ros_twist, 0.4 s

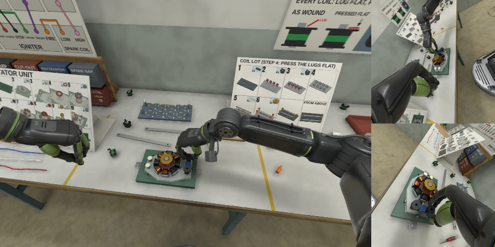R 432 -49 864, 1 0 -100, 43 90 0, 18, tips 15 28 124, 24 60 125, 6 62 126, -10 40 63, -21 40 57. L 360 247 1005, -1 0 -100, -35 93 0, 0, tips 16 -46 123, 24 -50 126, 6 -47 124, -10 -42 58, -22 -41 53. Base. Head -6 46. Camera 102 -7 1376, 69 -7 -72, -10 -100 0

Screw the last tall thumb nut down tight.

right_twist: {linear: {x: 0.002, y: 0.000, z: -0.001}, angular: {x: 0.01, y: 0.01, z: -1.81}}
right_gripper: {position: 0.003}
right_thumb: {thumb_x: 0.001, thumb_y: 0.003, thumb_z: 0.000}
right_index: {index_x: 0.000, index_y: -0.004, index_z: 0.001}
right_middle: {middle_x: 0.001, middle_y: -0.004, middle_z: 0.002}
right_ring: {ring_x: 0.000, ring_y: 0.000, ring_z: -0.011}
right_little: {little_x: 0.000, little_y: 0.000, little_z: -0.007}
left_twist: {linear: {x: 0.000, y: 0.000, z: 0.000}, angular: {x: 0.00, y: 0.00, z: 0.00}}
left_gripper: {position: 0.000}
left_thumb: {thumb_x: 0.000, thumb_y: 0.000, thumb_z: 0.000}
left_index: {index_x: 0.000, index_y: 0.000, index_z: 0.000}
left_middle: {middle_x: 0.000, middle_y: 0.000, middle_z: 0.000}
left_ring: {ring_x: 0.000, ring_y: 0.000, ring_z: 0.000}
left_little: {little_x: 0.000, little_y: 0.000, little_z: 0.000}
cmd_vel: {linear: {x: 0.000, y: 0.000}, angular: {z: 0.000}}
head: {pan: 0.00, tilt: 0.00}
